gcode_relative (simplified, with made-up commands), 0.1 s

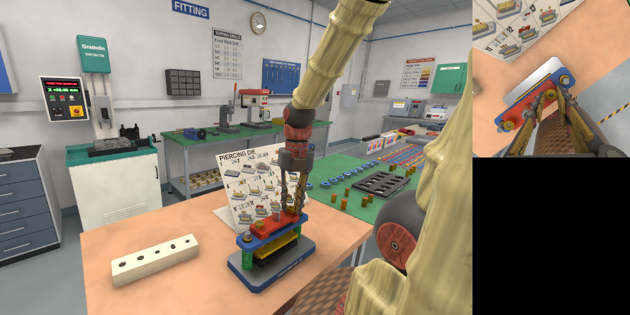R 381 -99 164, -1 0 -100, -47 -88 0, 26. Base. Camera -44 337 496, 83 -47 -29, -49 -87 1

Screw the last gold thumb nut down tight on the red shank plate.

G91 G1 X-0.1 Y0.4 Z0.5 A0.0 B0.1 C-6.5 S0.2
